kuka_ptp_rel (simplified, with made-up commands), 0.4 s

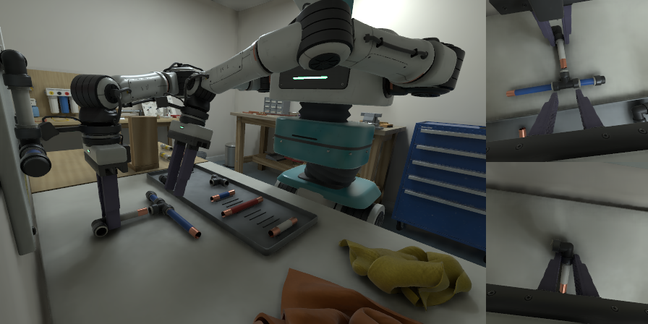R joints 82 16 -92 50 -93 82 -145, 610 -157 20, 0 0 -100, -1 -100 0, 25. L joints 96 -18 -109 70 84 -72 90, 463 -156 55, 31 0 -95, -1 -100 0, 38. Torso joints 336. Base. Camera 715 339 282, -68 -68 -27, -72 69 5

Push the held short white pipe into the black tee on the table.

R: PTP_REL {A1 -0.06, A2 -0.02, A3 -0.01, A4 -0.09, A5 0.00, A6 -0.06, A7 -0.07}
R: GRIP(0.3)
L: PTP_REL {A1 -0.85, A2 -0.23, A3 -0.46, A4 -0.63, A5 -0.50, A6 0.51, A7 0.03}
